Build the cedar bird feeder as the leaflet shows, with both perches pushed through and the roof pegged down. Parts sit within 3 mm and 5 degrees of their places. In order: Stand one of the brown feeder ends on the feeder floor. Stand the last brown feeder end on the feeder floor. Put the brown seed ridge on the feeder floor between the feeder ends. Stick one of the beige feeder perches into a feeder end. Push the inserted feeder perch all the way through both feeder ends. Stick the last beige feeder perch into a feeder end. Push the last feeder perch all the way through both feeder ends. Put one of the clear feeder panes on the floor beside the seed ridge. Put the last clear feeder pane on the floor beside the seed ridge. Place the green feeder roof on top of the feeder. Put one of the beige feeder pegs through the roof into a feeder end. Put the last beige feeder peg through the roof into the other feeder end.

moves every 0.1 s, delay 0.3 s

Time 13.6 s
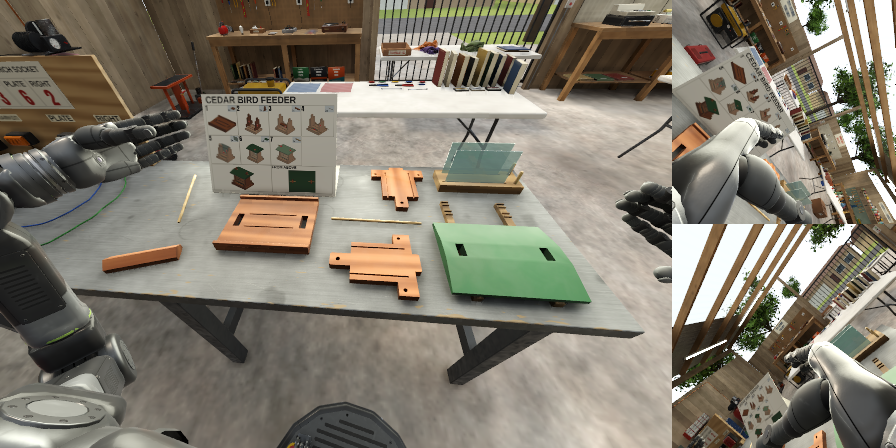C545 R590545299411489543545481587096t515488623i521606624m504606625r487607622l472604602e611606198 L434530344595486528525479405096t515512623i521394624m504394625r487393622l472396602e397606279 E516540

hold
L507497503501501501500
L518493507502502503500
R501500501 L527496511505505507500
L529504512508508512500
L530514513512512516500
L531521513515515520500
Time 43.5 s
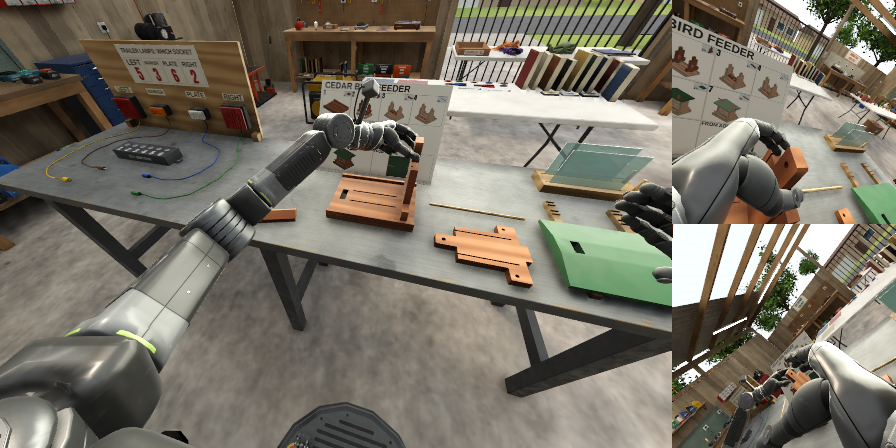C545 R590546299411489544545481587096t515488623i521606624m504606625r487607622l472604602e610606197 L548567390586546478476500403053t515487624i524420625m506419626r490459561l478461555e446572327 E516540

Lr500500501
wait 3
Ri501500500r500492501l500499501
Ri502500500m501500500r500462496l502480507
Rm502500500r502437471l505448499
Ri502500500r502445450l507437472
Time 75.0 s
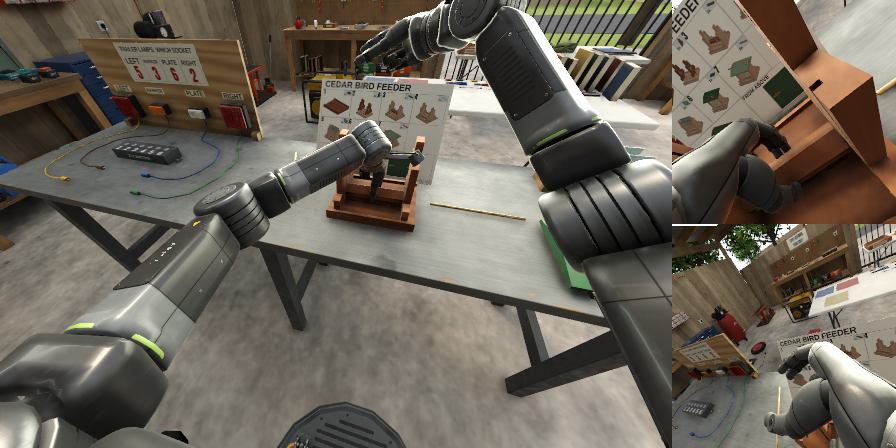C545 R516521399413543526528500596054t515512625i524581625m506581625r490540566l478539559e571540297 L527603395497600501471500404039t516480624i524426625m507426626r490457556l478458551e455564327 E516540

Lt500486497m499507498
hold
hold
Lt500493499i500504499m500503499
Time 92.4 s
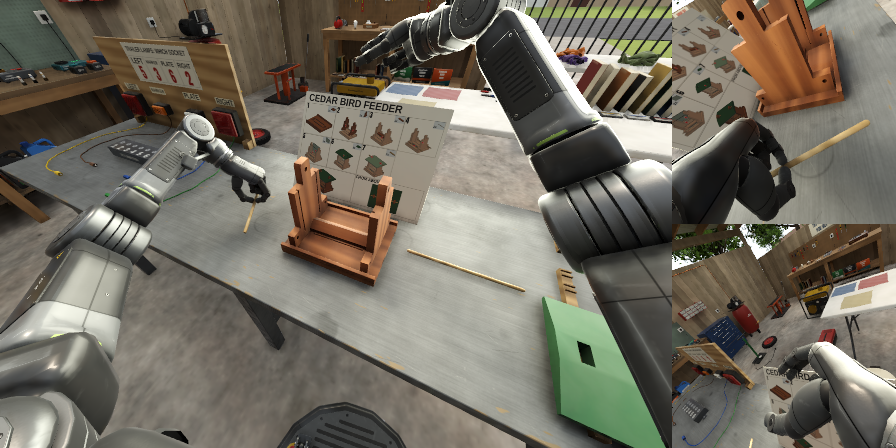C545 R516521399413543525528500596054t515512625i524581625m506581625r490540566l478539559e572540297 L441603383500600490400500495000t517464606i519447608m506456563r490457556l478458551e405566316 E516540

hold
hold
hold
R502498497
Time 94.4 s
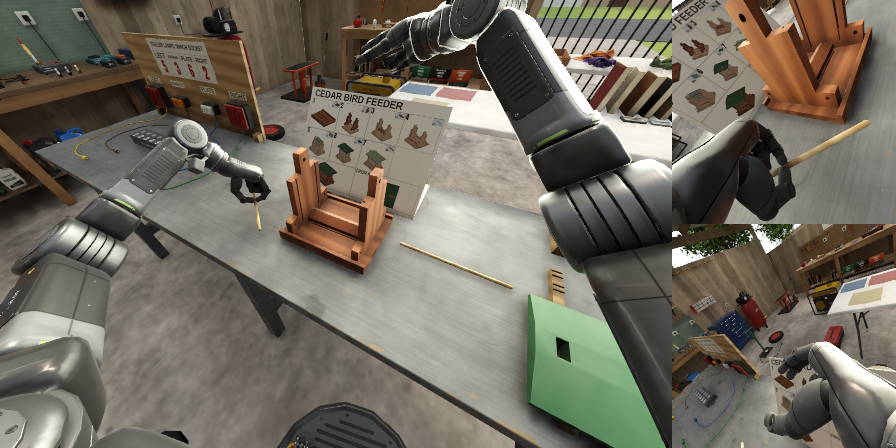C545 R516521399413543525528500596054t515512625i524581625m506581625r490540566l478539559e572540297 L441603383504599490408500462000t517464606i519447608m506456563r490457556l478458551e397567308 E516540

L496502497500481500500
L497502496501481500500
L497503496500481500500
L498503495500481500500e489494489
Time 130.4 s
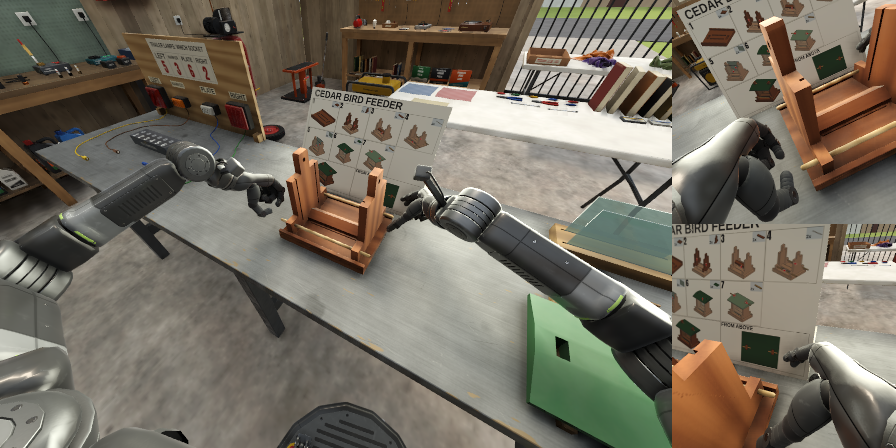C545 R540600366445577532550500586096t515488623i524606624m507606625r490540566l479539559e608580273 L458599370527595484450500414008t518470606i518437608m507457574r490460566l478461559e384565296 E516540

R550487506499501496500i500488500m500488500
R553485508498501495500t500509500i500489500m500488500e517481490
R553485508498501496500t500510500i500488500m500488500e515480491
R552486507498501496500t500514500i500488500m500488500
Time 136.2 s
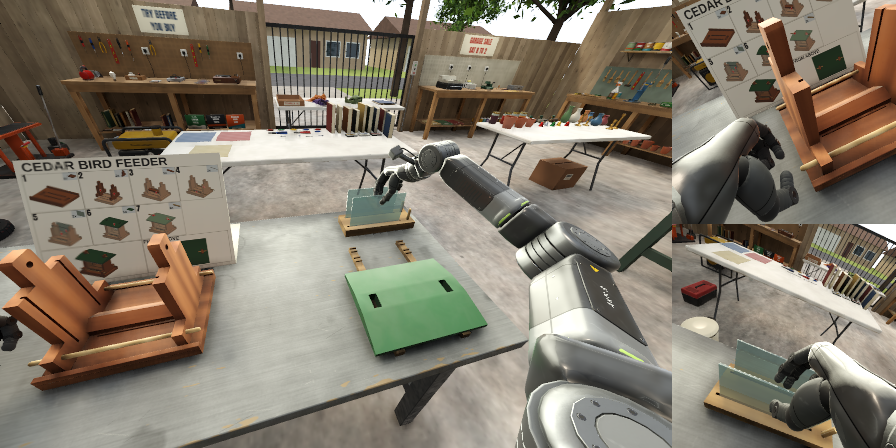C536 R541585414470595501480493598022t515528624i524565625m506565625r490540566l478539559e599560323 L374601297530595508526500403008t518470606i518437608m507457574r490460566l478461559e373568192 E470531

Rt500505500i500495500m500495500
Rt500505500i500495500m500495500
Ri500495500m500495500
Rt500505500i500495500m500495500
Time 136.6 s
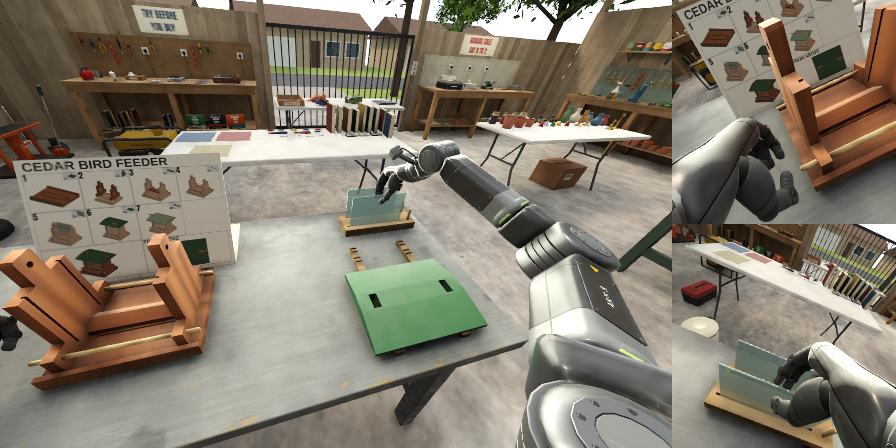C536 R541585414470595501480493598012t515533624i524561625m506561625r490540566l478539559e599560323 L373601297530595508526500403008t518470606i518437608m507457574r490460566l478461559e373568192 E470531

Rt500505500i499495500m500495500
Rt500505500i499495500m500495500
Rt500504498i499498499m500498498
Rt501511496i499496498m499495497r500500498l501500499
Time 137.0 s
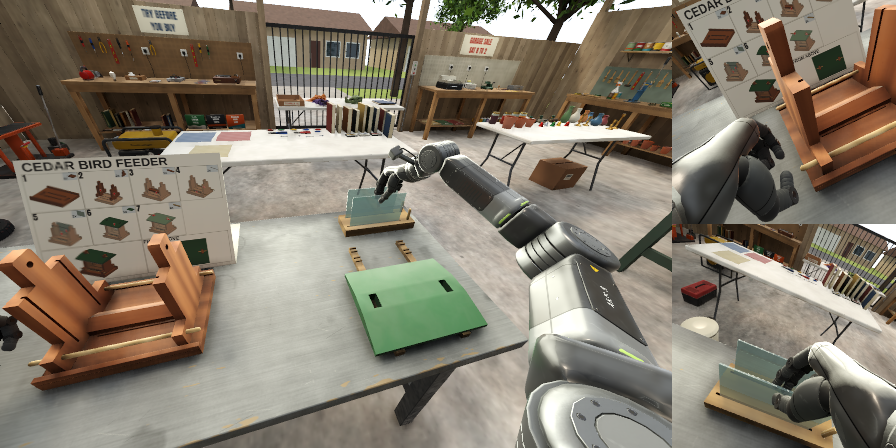C536 R541585414470595501480493598002t515538625i524555626m506555626r490540566l478539559e599560323 L373601297530595508526500403008t518470606i518437608m507457574r490460566l478461559e373568192 E470531

Rt502518492i498494496m499492495r500500497l501500497
Rt502518492i498493496
Rt502518493i498492497m500490495r500500497
Rr500500497l501501498
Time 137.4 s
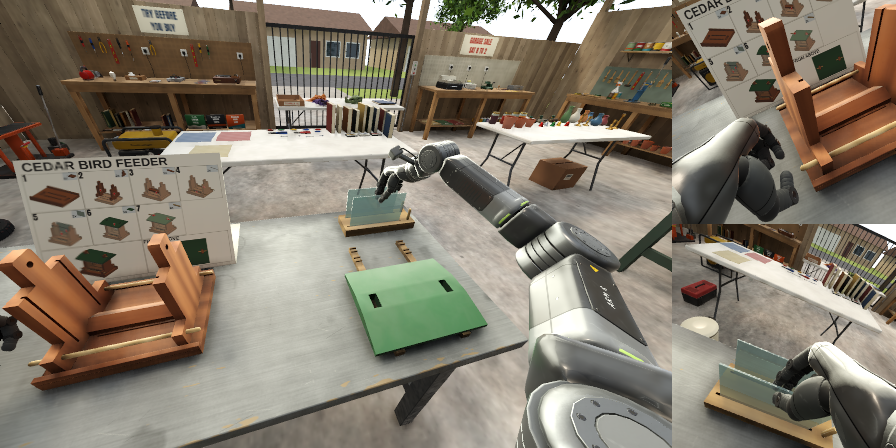C536 R541585414470595501480493598000t515540624i524553625m506554625r490540565l479539559e599560323 L373601297530595508526500403008t518470606i518437608m507457574r490460566l478461559e373568192 E470531

R500496499m499490495l501501498
R500489499r500500497l500501498
R500481499
R500477499r500501497l500500498
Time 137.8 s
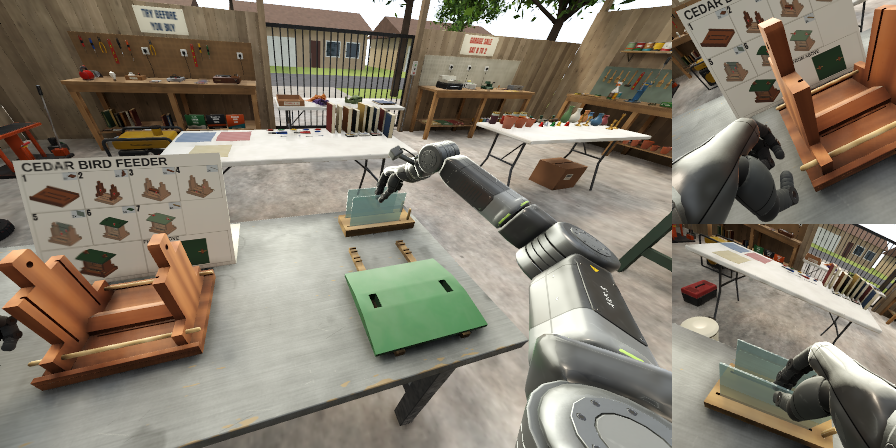C536 R541585414470595501480493598000t515540624i523553625m507554625r490540562l479540555e599560323 L374601297530595508526500403008t518470606i518437608m507457574r490460566l478461559e373568192 E470531

R500477499
R500485498r500501497l500501498
R500493498
hold
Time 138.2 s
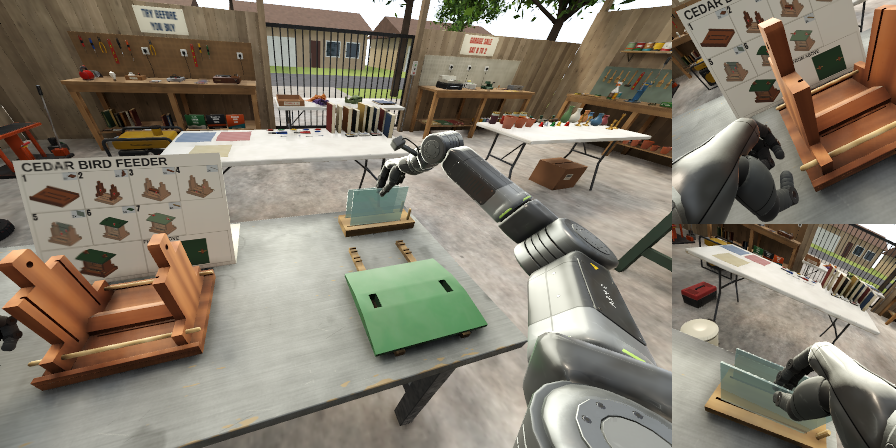C536 R541579414469595501480493598000t515540624i523553625m506553625r490541559l479540553e598558324 L374601296530595508526500403008t518470606i518437608m507457574r490460566l478461559e373568192 E470531

Rr500501499l500501499
E501500
E518500
E547500
E581500
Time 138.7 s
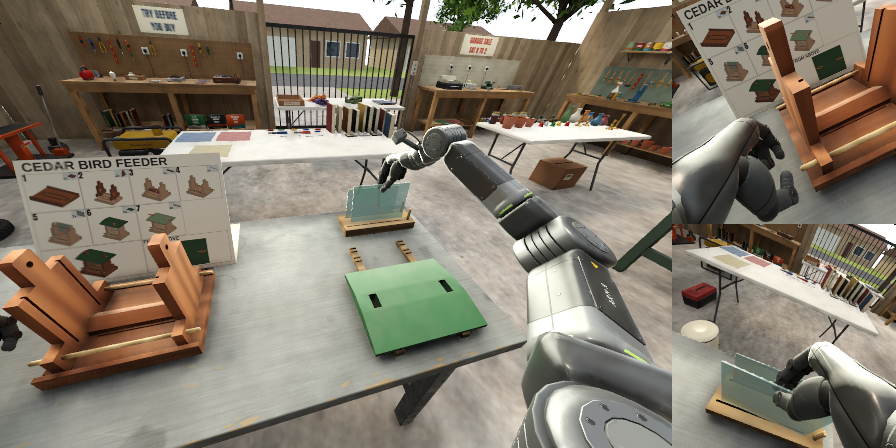C536 R541576413470595501480493598000t515540624i523553625m506553625r490542556l478542551e598557324 L373601296530595508526500403008t518470606i518437608m507457574r490460566l478461559e373568192 E470531

E606500
E613500
E599500
E568500
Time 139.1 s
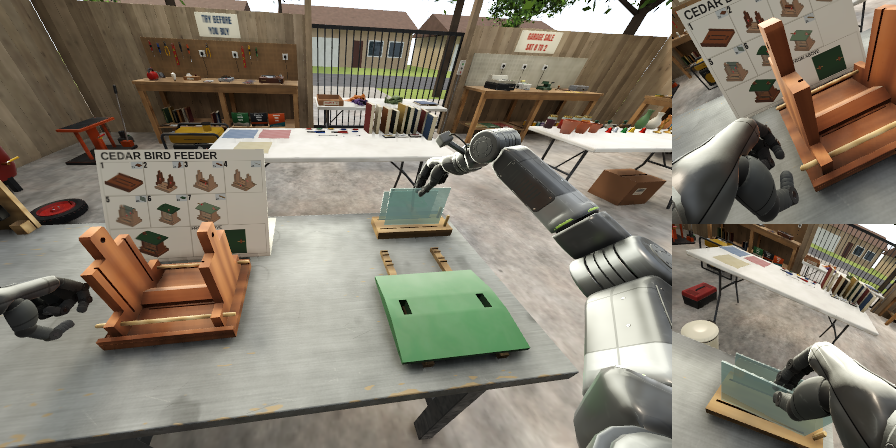C537 R567576406470595505494493600000t515540624i523553625m506553625r490542556l478542551e610557310 L384601314530595503512500401008t518470606i518437608m507457574r490460566l478461559e369568211 E479531

hold
hold
hold
hold
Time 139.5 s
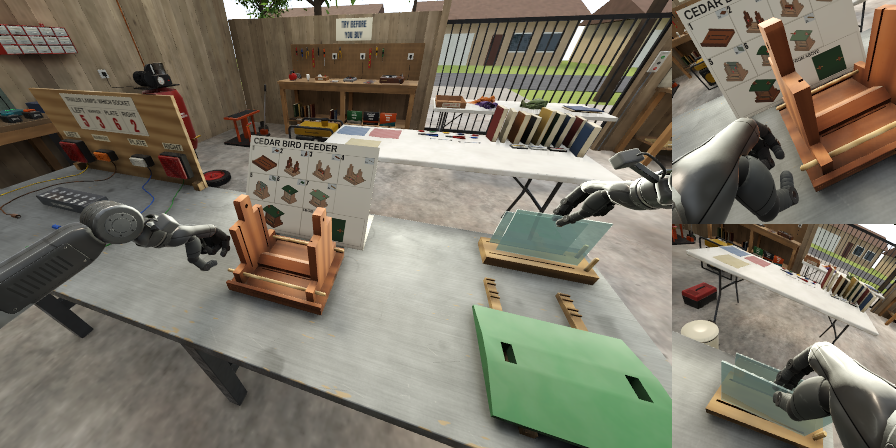C537 R636576361475595518538493592000t515540624i523553625m506553625r490542556l478542551e633557255 L431601356529595490468500405008t518470606i518437608m507457574r490460566l478461559e373568270 E504531

hold
hold
R485494501e500496500
R469489502500499500500
R455484504
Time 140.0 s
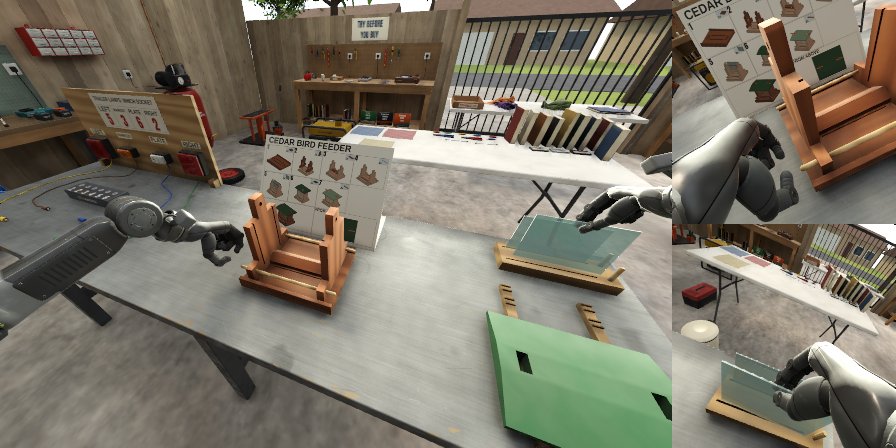C537 R640576356476595518541493591000t515540624i523553625m506553625r490542556l478542551e634557251 L435601359529595489465500406008t518470606i518437608m507457574r490460566l478461559e374568274 E506531

R449483504500499501500
R446482504
R446482504
R446482504501499501500
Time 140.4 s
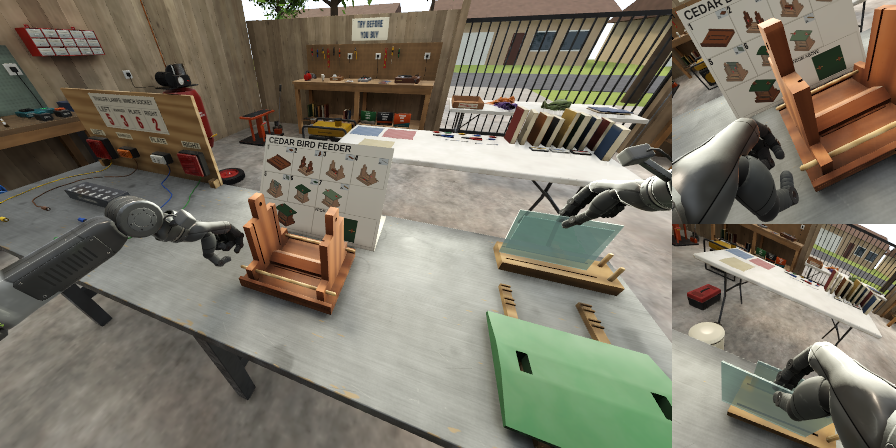C537 R626572358476595518540493591000t515540624i523553625m506553625r490542556l478542551e634556252 L435601359529595489465500406008t518470606i518437608m507457574r490460566l478461559e374568274 E506531

R447482504t501517493i499492497r499501500e490494521
R446483504e488492524
R446482504e485492527
R446483504500499501500e482493530
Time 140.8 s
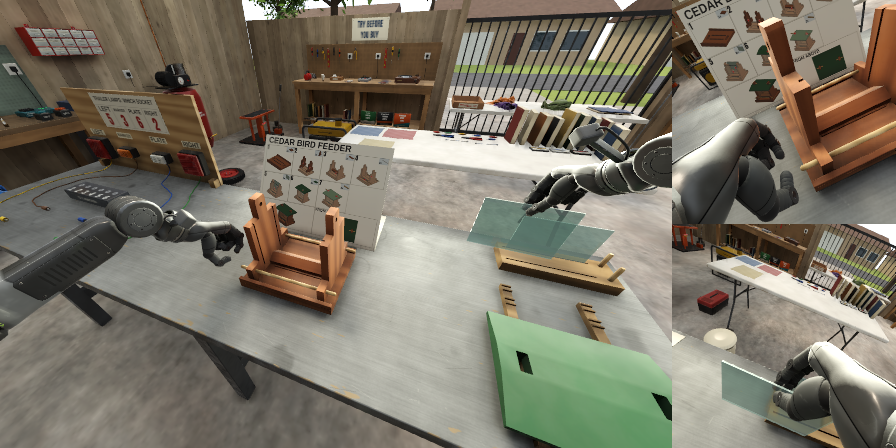C537 R604565360474595519539492592000t515540624i523553625m506553625r490542556l478542551e631555259 L435601359529595489465500406008t518470606i518437608m507457574r490460566l478461559e375568274 E506531

R447482504e481491529
R448483504
R446482504
R446483504501499501500
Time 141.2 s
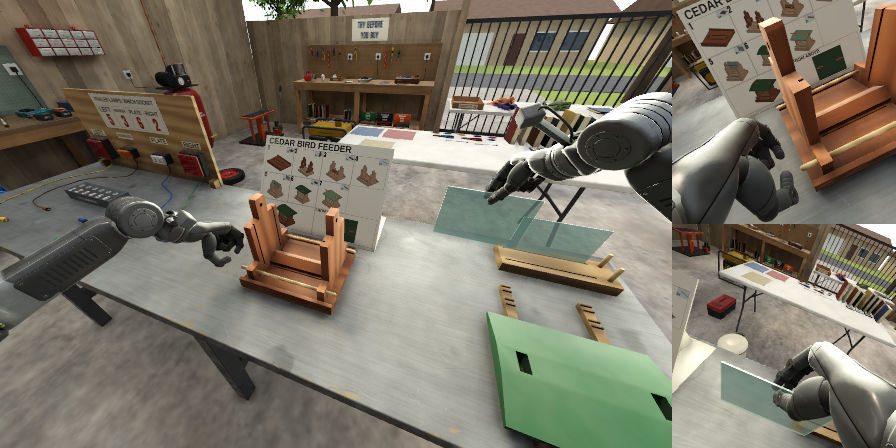C537 R582559362473594519539493592000t515540624i524553625m506553625r490543556l478542551e625552270 L435601359529595489465500406008t518470606i518437608m507457574r490460566l478461559e375568274 E506531

R447483503
R447482504e467485528
R447482504e465481526
R448483504501499501500
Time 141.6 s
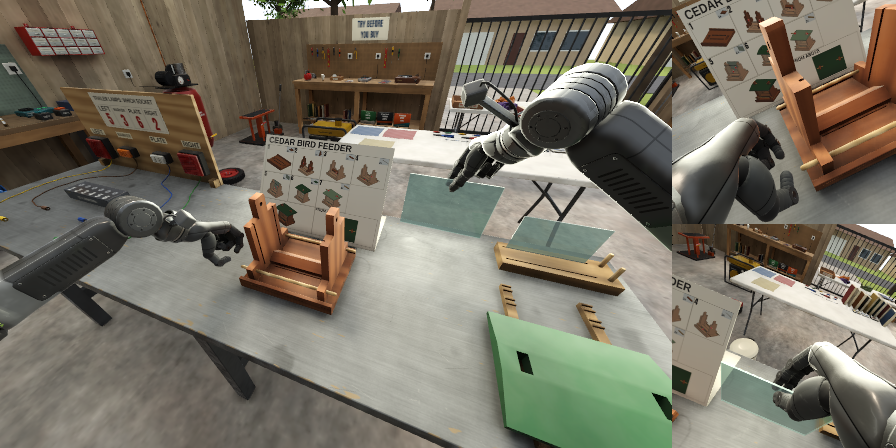C537 R560552364472594519538492592000t515540624i524553625m506553625r490543556l478542551e616548282 L435601358529595489465500406008t518470606i518437608m507457574r490460566l478461559e375568274 E506531

R448484503
R449483503
R448482504
R447482504
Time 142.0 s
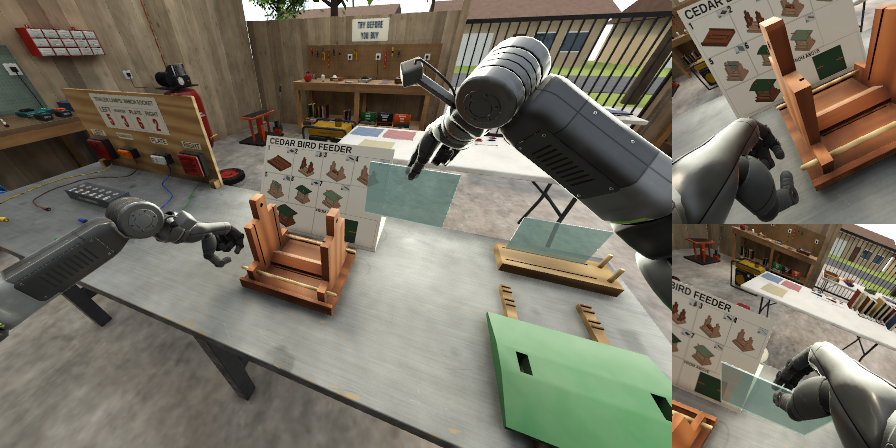C537 R538546366471594519537492593000t515540624i524553625m506553625r490543556l478542551e602542293 L435601359529595489465500406008t518470606i518437608m507457574r490460566l478461559e375568274 E506531

R447483503501499501500e455482512
R447484503e455482508
R449486504e451482506
R448489504501499501500e450486504
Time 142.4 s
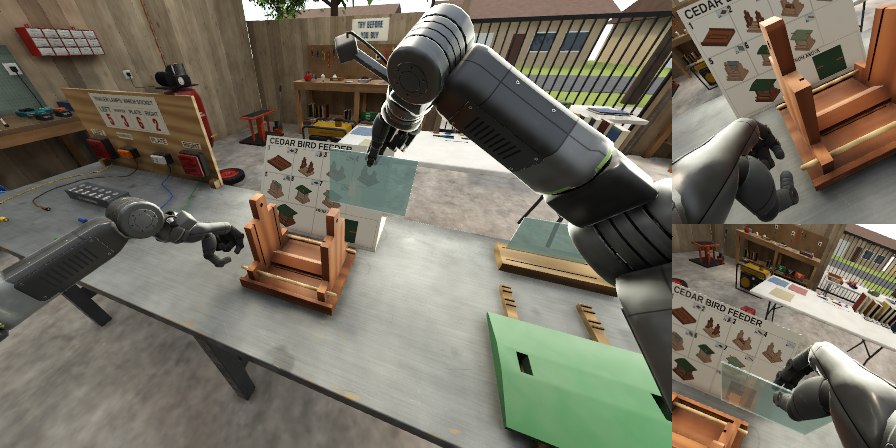C537 R516539368471594519537492593000t515540624i524553625m506553625r490543556l478542551e584536300 L435601359529595489465500406008t518470606i518437608m507457574r490460566l478461559e375568274 E506531

R451493503e454485499
R460502502e465486497
R469507502501500501500e477487495
R480515501e488493497
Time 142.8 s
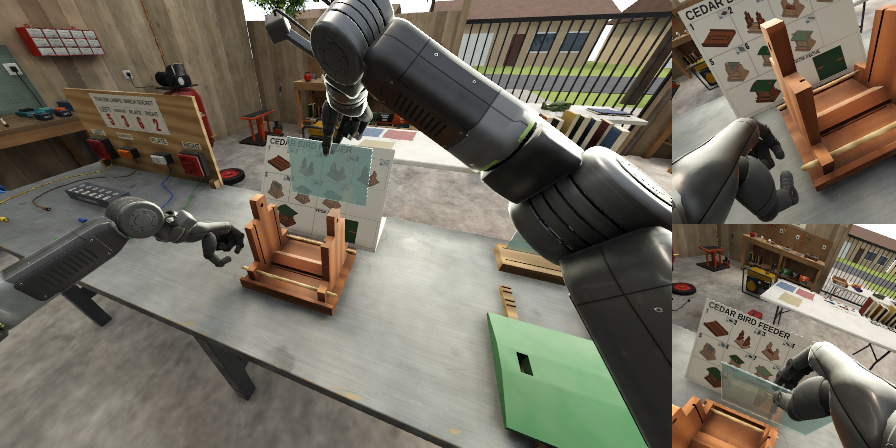C537 R495535371470593519535492593000t515540624i524553625m506553625r490543556l478542551e565528303 L436601359529595489465500406008t518470606i518437608m507457574r490460566l478461559e375568274 E506531

R489520499e495496499
R496515499
R500505499
hold
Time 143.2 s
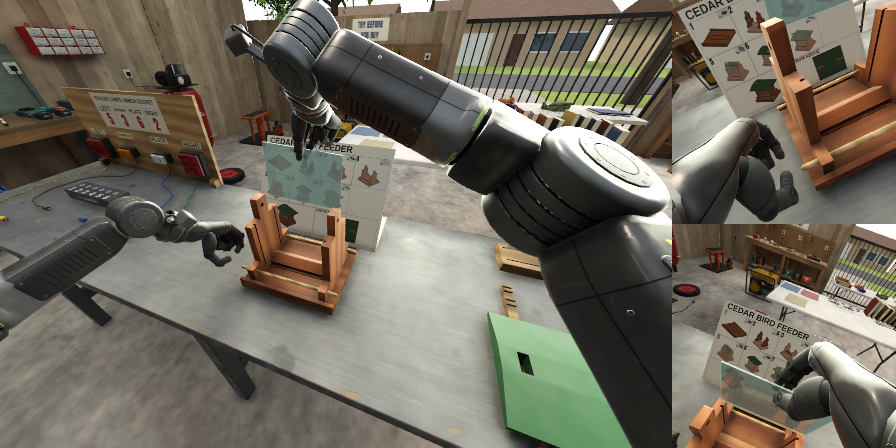C537 R483539372469593520535492593000t515540624i524553625m506553625r490543556l478542551e555524302 L436601359529595489465500406008t518470606i518437608m507457574r490460566l478461559e376568274 E506531

hold
hold
hold
R502499499
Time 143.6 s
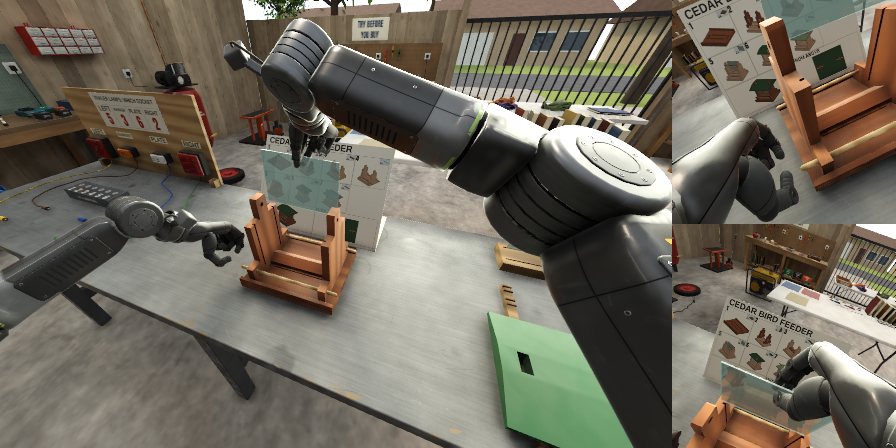C537 R482542372469593520535492593000t515540624i524553625m506553625r490543556l478542551e555523301 L436601358529595489465500406008t518470606i518437608m507457574r490460566l478461559e375568274 E506531

R503499499
hold
hold
hold
R500501499500501500500
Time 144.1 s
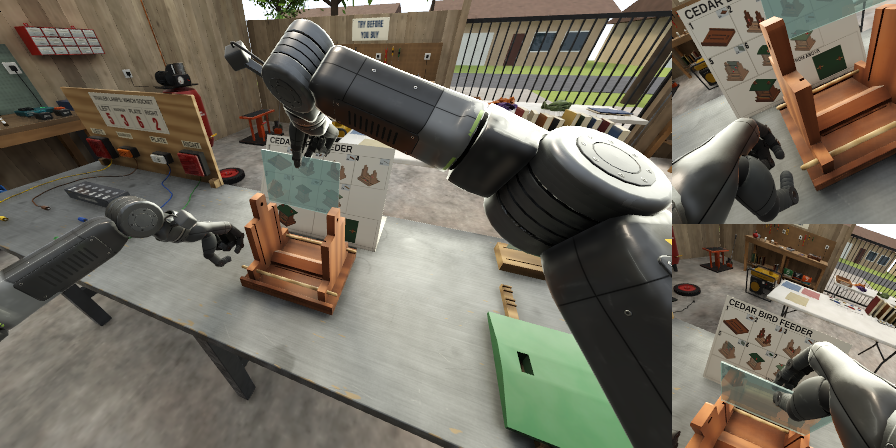C537 R482542372469593520535492593000t515540624i524553625m506553625r490543556l478542551e555523302 L436601358529595489465500406008t518470606i518437608m507457574r490460566l478461559e375568274 E506531

R500504500500502500500e497496498
R501504500e498495498
R502501499e500495498
R501501498e500496498
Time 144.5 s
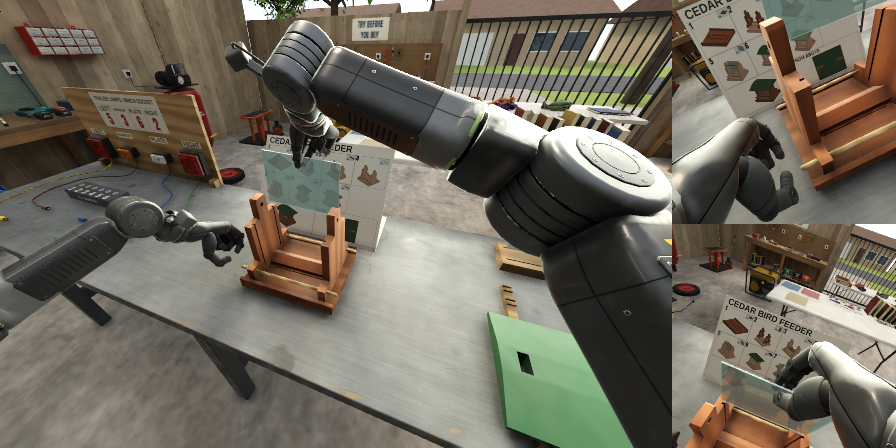C537 R482543372470593520536492593000t515540624i524553625m506553625r490543556l478542551e555524302 L436601358529595489465500406008t518470606i518437608m507457574r490460566l478461559e375568274 E506531

Re499496498
R501499497e500494497
R500500496e500494497
R500499495500501500500
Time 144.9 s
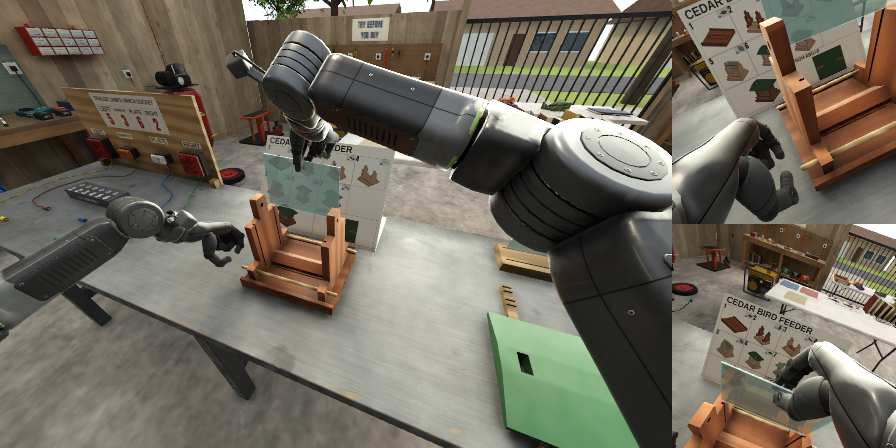C537 R482545372470593520537492593000t515540624i524553625m506553625r490543556l478542551e555522301 L436601359529595489465500406008t518470606i518437608m507457574r490460566l478461559e375568274 E506531

R500499495
hold
R502500499
R503499503500499501500
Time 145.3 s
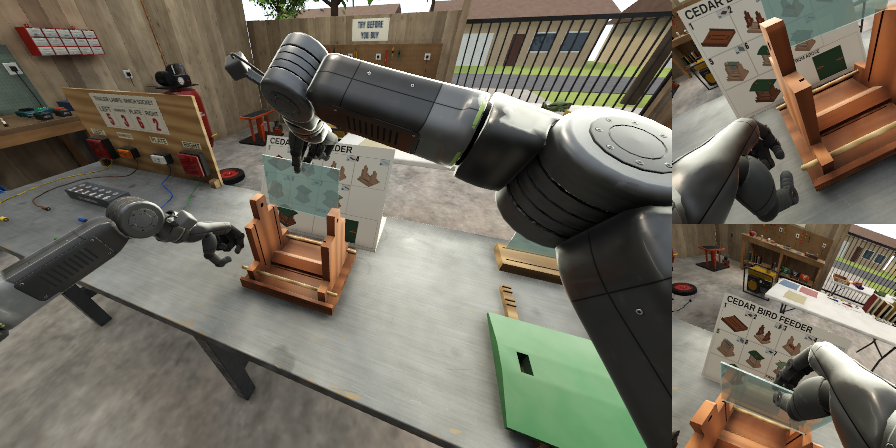C537 R482545371470593521538492592000t515540624i524553625m506553625r490543556l478542551e556519300 L436601359529595489465500406008t518470606i518437608m507457574r490460566l478461559e375568274 E506531

R503499504500498501500
R503500501500499500500
R502500497
hold
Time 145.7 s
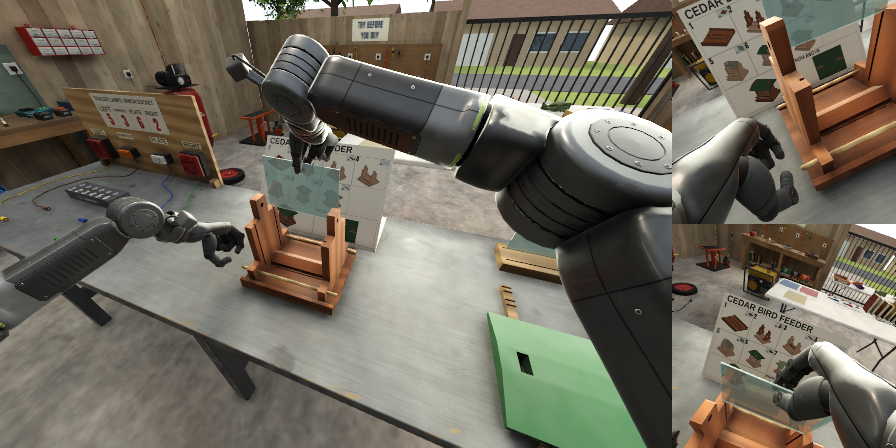C537 R482545372469593520537492593000t515540624i524553625m506553625r490543556l478542551e556520300 L436601359529595489465500406008t518470606i518437608m507457574r490460566l478461559e376568274 E506531

hold
hold
R501499498
R501500498
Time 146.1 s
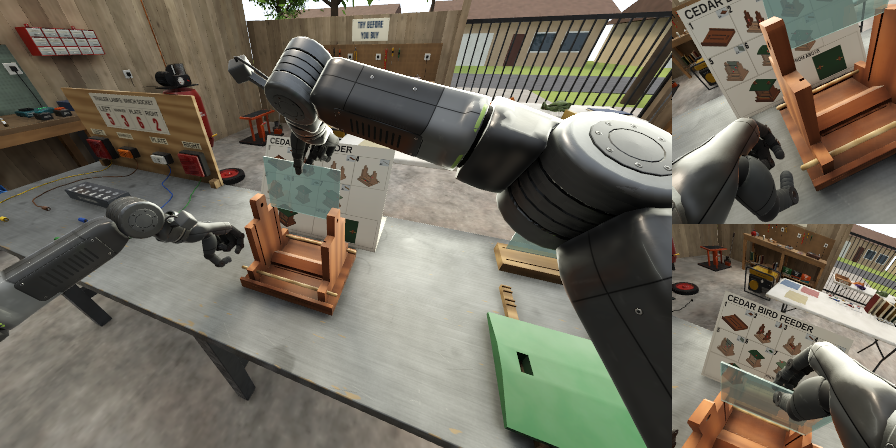C537 R482546372469593520537492593000t515540624i524553625m506553625r490543556l478542551e556520300 L436601359529595489465500406008t518470606i518437608m507457574r490460566l478461559e375568274 E506531

R501501498
R501500498500501499500
R501500499
R501499500500501500500
R502500501500502500500
R502499501500502500500
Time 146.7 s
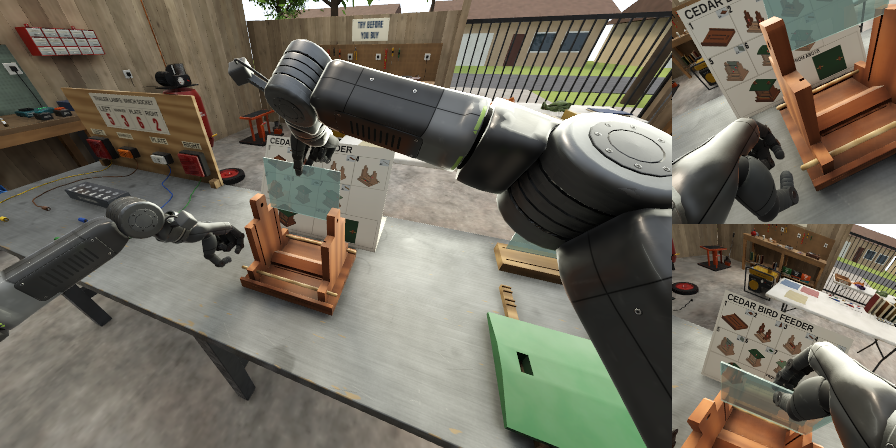C537 R482547371470593520537492593000t515540624i524553625m506553625r490543556l478542551e556520300 L436601359529595489465500406008t518470606i518437608m507457574r490460566l478461559e375568274 E506531

hold
R500499498
R500499496500498500500
R500499494500497500500
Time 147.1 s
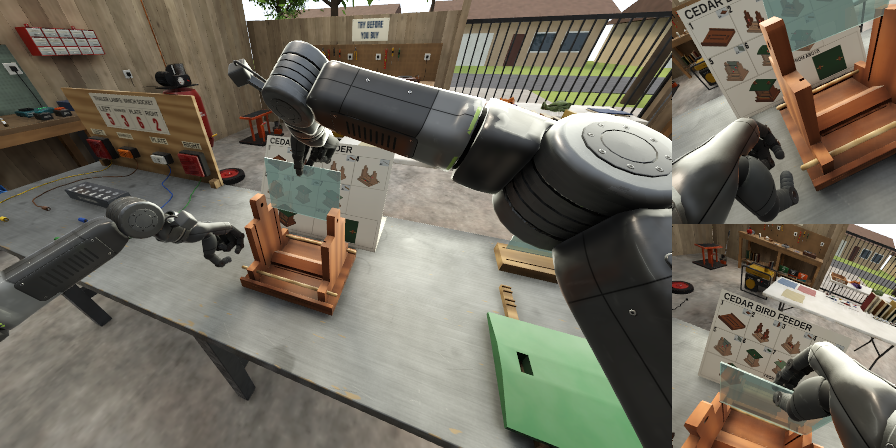C537 R482547372471593521539492592000t515540624i524553625m506553625r490543556l478542551e555521300 L436601359529595489465500406008t518470606i518437608m507457574r490460566l478461559e375568274 E506531

R501499497
R501500499500501500500
hold
R501499499
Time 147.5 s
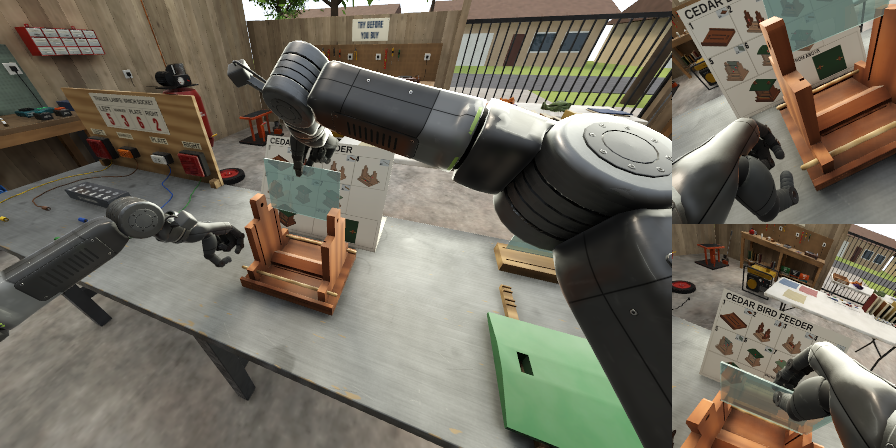C537 R482547371471593520537492593000t515540624i524553625m506553625r490543556l478542551e556521301 L436601359529595489465500406008t518470606i518437608m507457574r490460566l478461559e376568274 E506531

hold
hold
R499502500500500499500
R498507500499500498500
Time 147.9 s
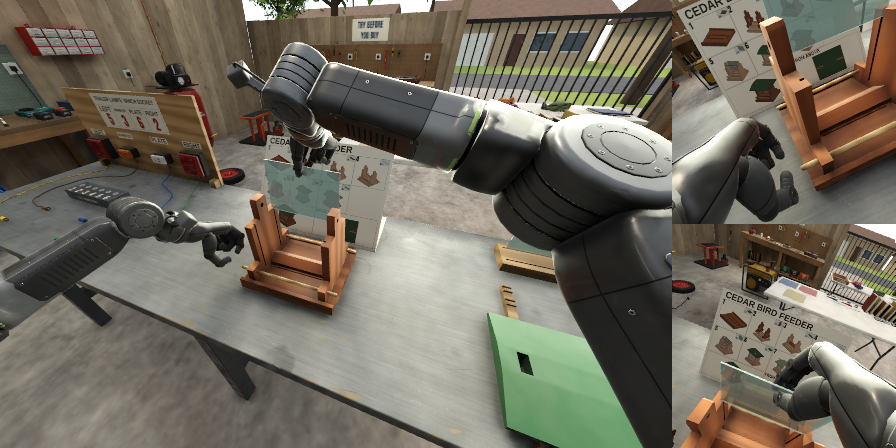C537 R482547372471594520538492592000t515540624i524553625m506553625r490543556l478542551e556521301 L436601359529595489465500406008t518470606i518437608m507457574r490460566l478461559e376568274 E506531

R497516500499499497500
R499523500
R500529500e502512504
R502530499e503510504
R502532499
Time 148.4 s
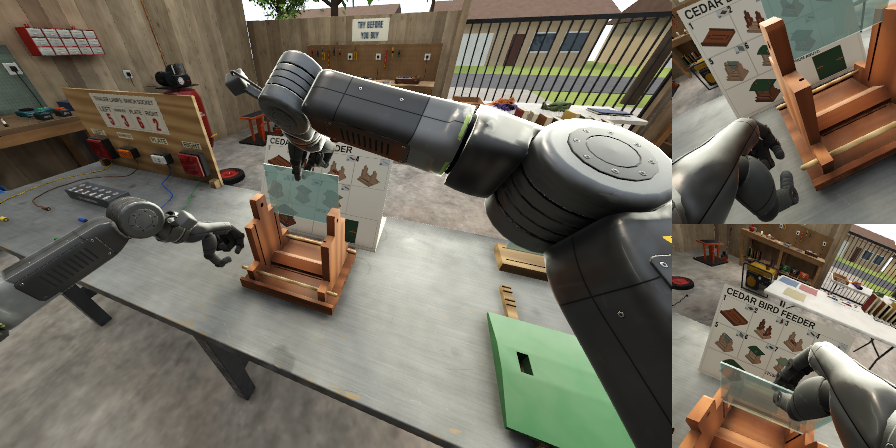C537 R481551372473594519537492592000t515540624i524553625m506553625r490543556l478542551e554522301 L436601359529595489465500406008t518470606i518437608m507457574r490460566l478461559e376568274 E506531

R501530498
R500533498
R501531499
R501525499e501522505
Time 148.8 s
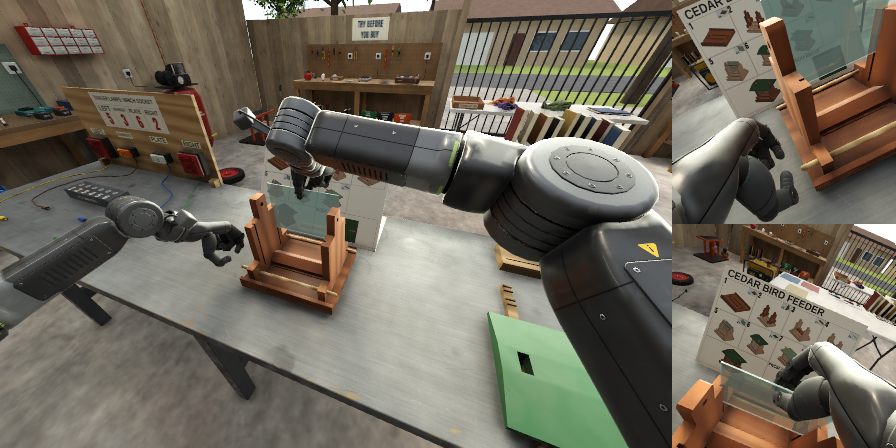C537 R481564372474595519537492593000t515540624i524553625m506553625r490543556l478542551e556527303 L436601358529595489465500406008t518470606i518437608m507457574r490460566l478461559e375568274 E506531

R501518499e500519504
R501509499e497512503
hold
R501499498
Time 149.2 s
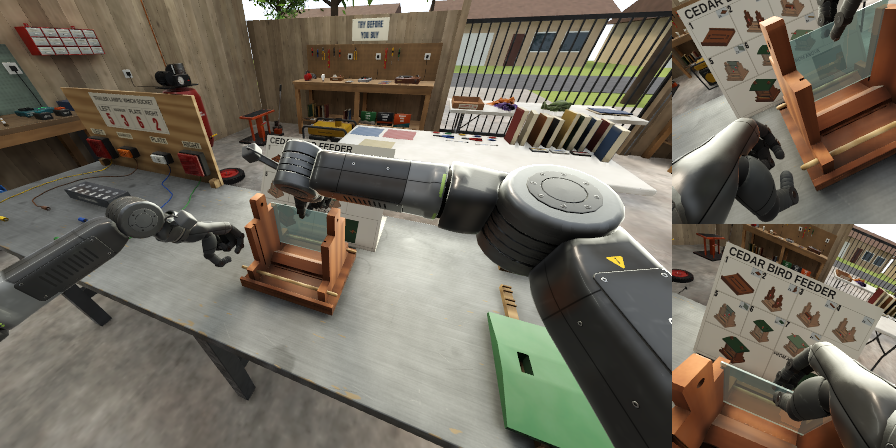C537 R481575372474595519537492593000t515540624i524553625m506553625r490543556l478542551e557535305 L436601358529595489465500406008t518470606i518437608m507457574r490460566l478461559e375568274 E506531

hold
hold
Rt501513495i498494497m500494497
Rt500504499i499498499m500498499
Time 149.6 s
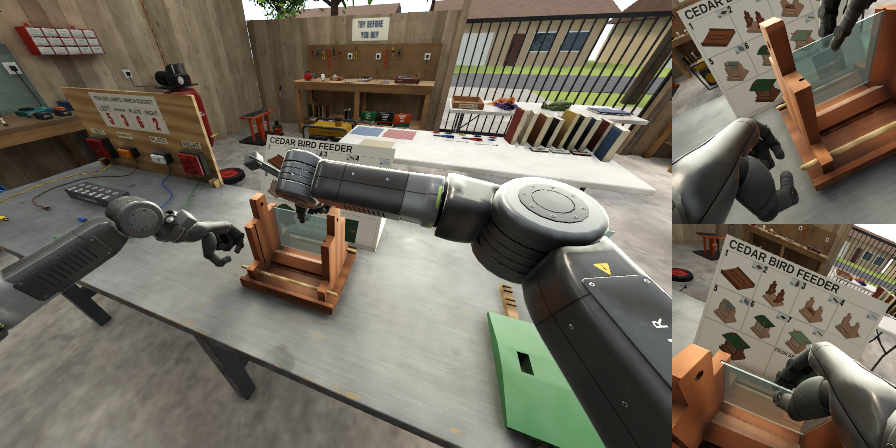C537 R481579372474595519537492593000t515540624i524553625m506553625r490543556l478542551e557538305 L436601358529595489465500406008t518470606i518437608m507457574r490460566l478461559e375568274 E506531

Rt500499500i500501500m500501500
Rt500499500i500501500
Rt500498500i500502500m500502500
Rt500498500i500502500m500502500
R501499499t500494500i500506500m500506500r500499501l500499501
Rt500492500i500508500m500509500r500498504l500500503
Ri500507500r500499503l500499504
Rm500504500r500499507l501498506
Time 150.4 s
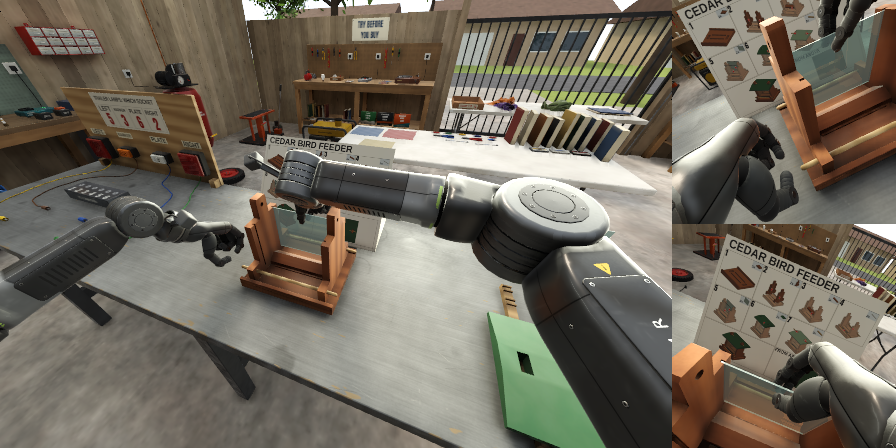C537 R481579372474595519537492593003t515538624i524555625m506555625r490543556l478542551e557538305 L436601358529595489465500406008t518470606i518437608m507457574r490460566l478461559e375568274 E506531

Ri500502500l501498503
hold
Rr500500502l500500502
Rr500500502
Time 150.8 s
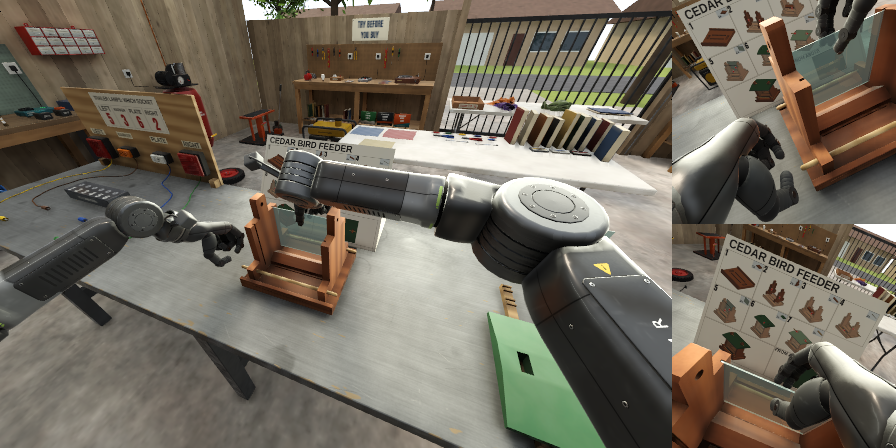C537 R481579372474595519537492593019t515530624i524563625m506564625r490541560l478541555e557538305 L436601358529595489465500406008t518470606i518437608m507457574r490460566l478461559e375568274 E506531

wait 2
R501488499l501499501
R501477499
R500466499
R501463498t500499500i500501500m500501500
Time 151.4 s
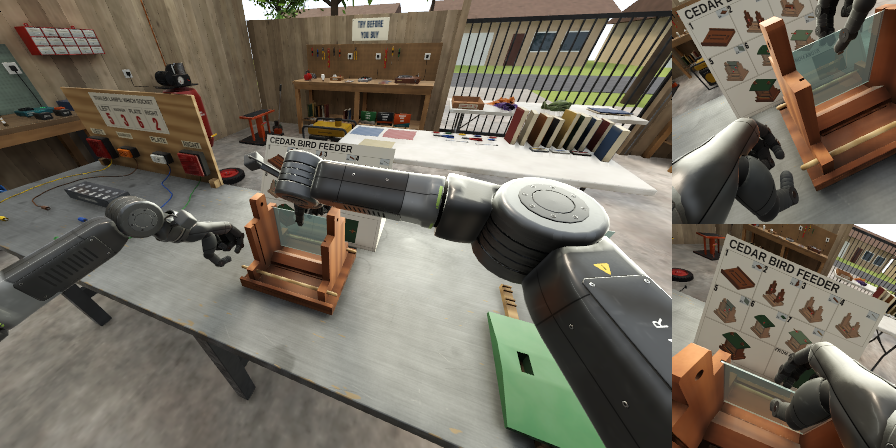C537 R481579372474595519537492593020t515530624i524564625m506564625r490541566l478540559e557538305 L436601358529595489465500406008t518470606i518437608m507457574r490460566l478461559e375568274 E506531

R505466499
R511476498e504486497
R523487499
R535495498
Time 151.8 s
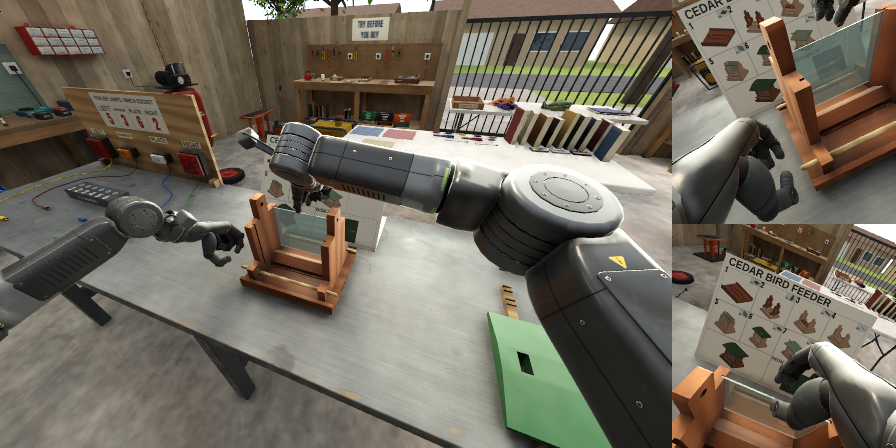C537 R481570372474595519537492593020t515530624i524564625m506564625r490541566l479539560e556533304 L436601358529595489465500406008t518470606i518437608m507457574r490460566l478461559e375568274 E506531

R547501498
R554502498e547503494
R557502497e549503490
R557501497499501500500e547503487
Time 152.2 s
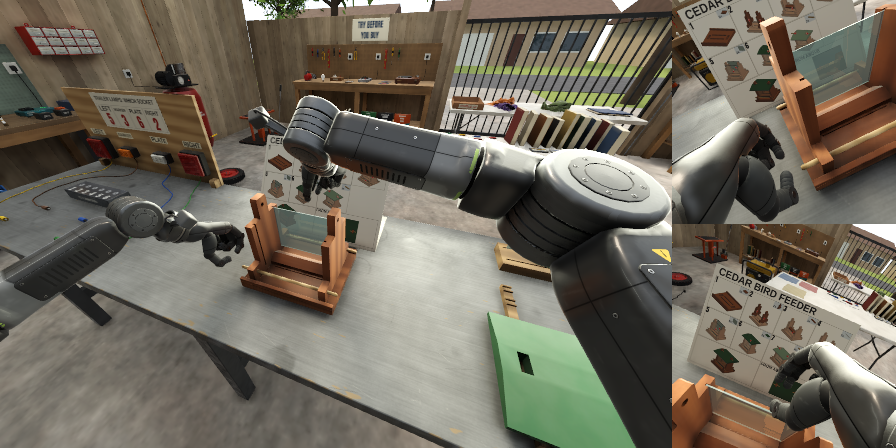C537 R489562372474595519537492593022t515529624i524565625m506565625r490541566l479539560e564529303 L436601359529595489465500406008t518470606i518437608m507457574r490460566l478461559e376568274 E506531

R556501497e543505486
R557502497e542507484
R557503498e542508481
R557501498e539506479
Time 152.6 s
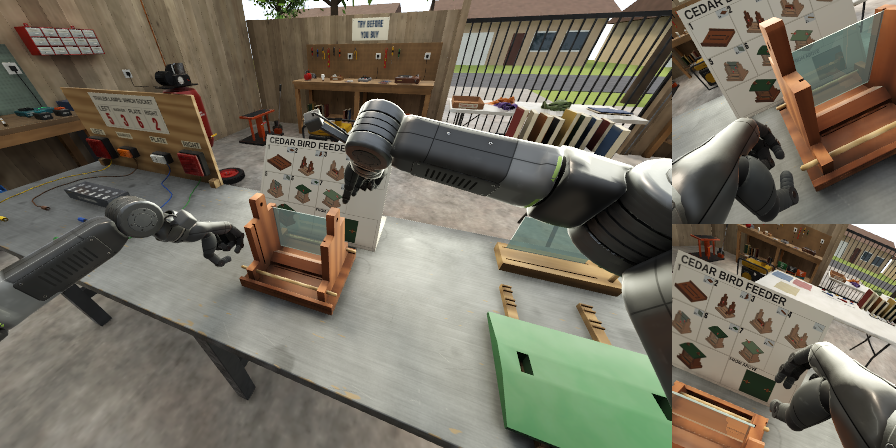C537 R511563371473595519537492592022t515529624i524565625m506565625r490541566l479539560e583531299 L436601359529595489465500406008t518470606i518437608m507457574r490460566l478461559e375568274 E506531

R557502497
R558502497
R558502497500501499500
R557502498
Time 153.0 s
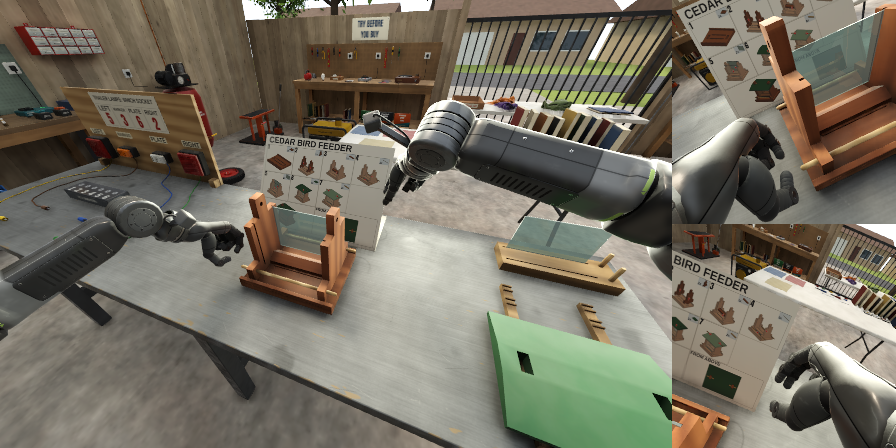C537 R534564371474595519538492592022t515529624i524565625m506565625r490541566l479539560e601533291 L435601358529595489465500406008t518470606i518437608m507457574r490460566l478461559e375568274 E506531

R556502498e526507475
R557502498e525505473
R557501497499501500500
R558502497
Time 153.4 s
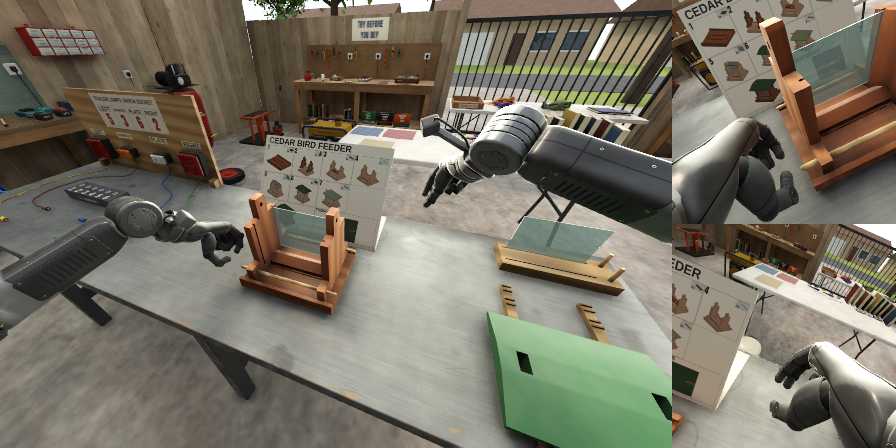C537 R557565370475595519538492592022t515529624i524565625m506565625r490541566l479539560e614538282 L435601359529595489465500406008t518470606i518437608m507457574r490460566l478461559e375568274 E506531

R557502498
R557502498
R557502498e512504481
R557502497
